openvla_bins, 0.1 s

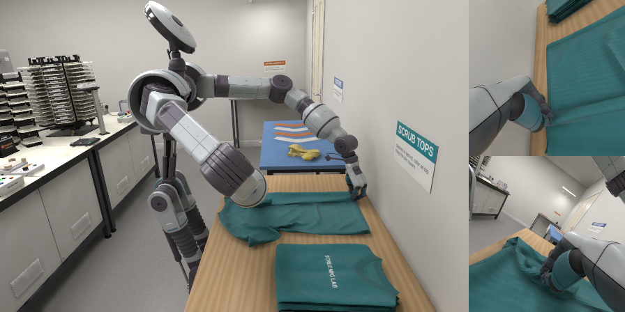R 80 214 1494, 10 70 71, 8 -71 70, 0, tips 21 45 153, 30 62 154, 8 60 154. L 571 189 1472, 14 78 60, -35 -53 77, 0, tips 21 -51 153, 31 -61 154, 7 -63 154. Base. Camera 763, -7 -94 -35

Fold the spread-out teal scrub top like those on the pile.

128 130 125 128 128 128 1 128 128 128 128 128 128 128 128 128 128 128 128 128 128 128 0 128 128 128 128 128 128 128 128 128 128 128 128
